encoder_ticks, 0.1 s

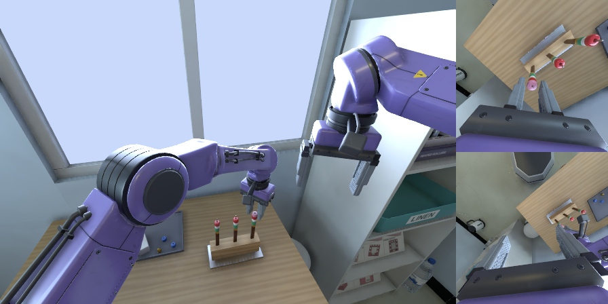R joints 140 24 69 80 90 124 -172, 478 -101 449, 0 0 -100, 0 100 0, 94. L joints 130 -12 21 66 12 -75 24, 587 41 205, 0 -1 -100, 39 92 -1, 30. Torso joints 720. Base. Camera 138 22 700, 83 21 -51, 24 -97 0
3637,2325,2830,2959,3069,3464,88,94,3526,1916,2285,2797,2180,1195,2326,30,720,0,0,2048

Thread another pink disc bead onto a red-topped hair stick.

3638,2325,2830,2960,3070,3464,88,94,3536,1918,2288,2794,2187,1179,2331,30,720,0,0,2048
